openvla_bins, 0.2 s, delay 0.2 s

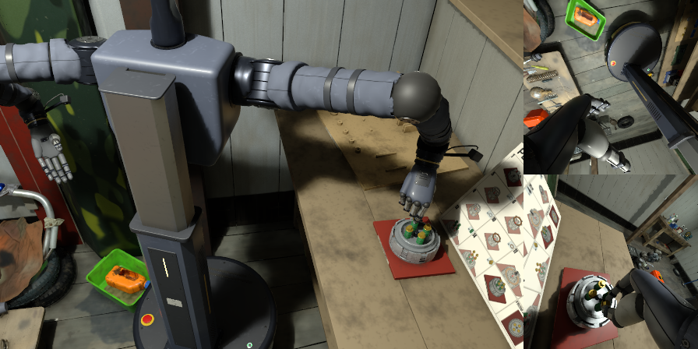R 401 108 1184, 1 72 69, -40 64 -66, 1, tips 15 35 124, 16 57 125, 7 45 63, -10 43 56, -22 42 51. L -575 -33 1332, 59 61 -52, 9 -70 -71, 96, tips 15 12 123, 21 -106 124, 4 -106 125, -13 -107 122, -28 -104 102. Base. Camera 1798, -1 -73 -69

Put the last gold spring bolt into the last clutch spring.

128 130 129 128 128 128 0 128 128 128 128 128 128 128 128 128 128 128 128 128 128 128 128 128 128 128 128 128 255 128 128 128 128 128 128 128 128 128 128 128 128 128 128 128 128 128 128
